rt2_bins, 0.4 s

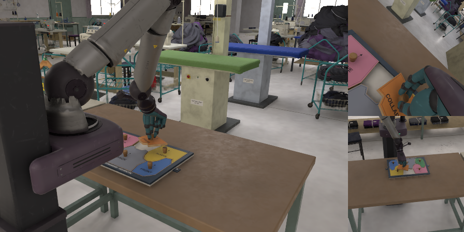R 478 94 81, -5 1 -100, 98 18 -5, 9, tips 15 34 124, 24 57 126, 6 59 125, -10 41 58, -20 38 54. Base. Camera -372 -614 554, 77 54 -33, 58 -81 1

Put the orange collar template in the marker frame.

0 142 159 114 129 130 191 255 128 128 128 128 128 128 128 128 128 128 128 128 128 128 128 128 128 128
